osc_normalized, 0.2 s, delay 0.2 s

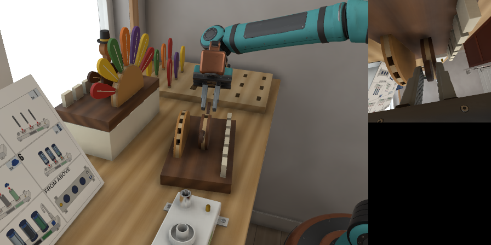R 591 37 110, -15 82 -56, -98 -18 0, 20. Base. Camera 395 855 554, 27 -82 -51, -95 -33 3

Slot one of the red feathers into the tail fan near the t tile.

[0.098, -0.216, 0.088, -0.057, 0.004, -0.021, 0.63, 0.000, 0.000, 0.000]
